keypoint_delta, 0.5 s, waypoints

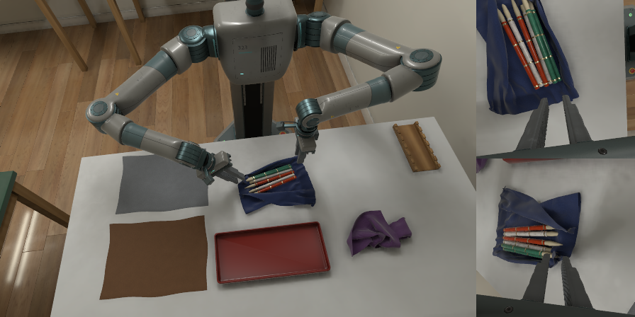R -57 1024 517, 57 82 6, -80 57 -17, 22. L 178 982 582, 0 100 0, -11 0 99, 26. Base. Camera 1934, -5 86 51, 100 6 0

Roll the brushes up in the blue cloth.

R512516501501501500501501501 L500500500500500500500500500 B500500500
